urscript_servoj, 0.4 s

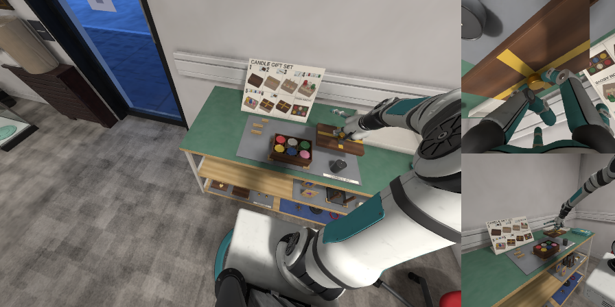R joints 21 11 112 18 32 -34, 612 -168 154, 46 0 -89, 89 -1 46, 158, tips 0 28 100, 20 -6 148, 69 95 129, -69 95 129, -20 -6 148. Torso joints 563. Base. Camera 10 205 697, 54 15 -83, 27 -96 0
servoj([0.3672, 0.1974, 1.9554, 0.3123, 0.5611, -0.5890])
rq_move(0)
set_thumb([0.000, 0.028, 0.100])
set_index([0.020, -0.006, 0.148])
set_middle([0.069, 0.095, 0.129])
set_ring([-0.069, 0.095, 0.129])
set_little([-0.020, -0.006, 0.148])
set_torso([0.563])
set_base([0.000, 0.000, 0.0000])

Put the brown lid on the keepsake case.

servoj([0.1828, 0.0384, 2.1146, 0.1668, 0.5277, -0.3006])
set_index([0.006, -0.004, 0.141])
set_ring([-0.069, 0.095, 0.130])
set_little([-0.005, -0.005, 0.141])
